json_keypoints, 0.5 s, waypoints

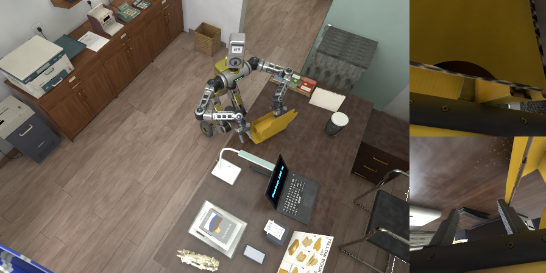R 550 -260 854, 64 -4 -77, 7 100 0, 65. L 575 124 793, 63 -4 -77, 6 100 0, 9. Base. Camera 1159 -1085 2540, -42 29 -86, 58 82 0
{"right": {"points": [472.6, -254.8, 946.3, 546.7, -302.1, 854.3, 552.5, -217.4, 854.5]}, "left": {"points": [499.1, 128.3, 885.9, 575.7, 138.5, 792.9, 574.1, 109.5, 792.9]}, "base": [0.0, 0.0, 0.000]}

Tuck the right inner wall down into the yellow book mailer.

{"right": {"points": [481.6, -127.9, 975.3, 555.5, -174.9, 882.9, 560.8, -89.8, 883.2]}, "left": {"points": [499.2, 128.1, 877.9, 576.7, 134.4, 785.9, 575.7, 114.4, 785.9]}}
